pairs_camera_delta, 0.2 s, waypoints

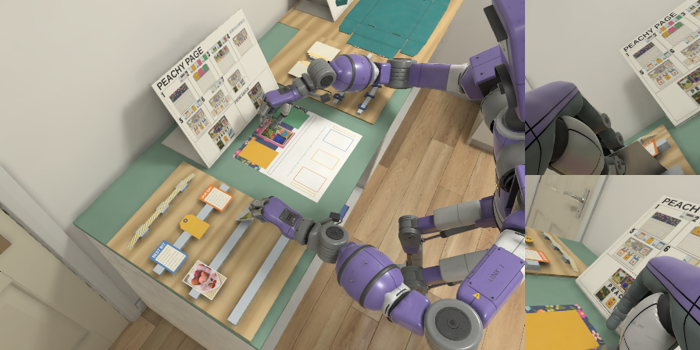R 17 -157 1185, -35 74 57, -90 -10 -43, 10, tips 15 29 124, 15 63 126, 6 44 75, -10 40 66. L -11 95 1002, -60 10 79, 61 70 37, 0, tips 15 -41 124, 24 -53 126, 6 -55 126, -10 -41 63. Base. Camera 947, 0 -57 -82

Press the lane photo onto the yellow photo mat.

R: position x=+0 y=+0 z=+0 rotation rx=+0.0 ry=+0.0 rz=+0.1 grip=+1 thumb thumb_x=+0 thumb_y=+1 thumb_z=+0 index index_x=+0 index_y=+1 index_z=+0 middle middle_x=+0 middle_y=+0 middle_z=+0 ring ring_x=+0 ring_y=+0 ring_z=+0 | L: position x=-5 y=-35 z=-12 rotation rx=+0.0 ry=+0.3 rz=+0.5 grip=+1 thumb thumb_x=+0 thumb_y=-4 thumb_z=-1 index index_x=+0 index_y=+2 index_z=+0 middle middle_x=+0 middle_y=+2 middle_z=-1 ring ring_x=+0 ring_y=-1 ring_z=-2 | base forward=+0 left=+0 turn_left=+0.0
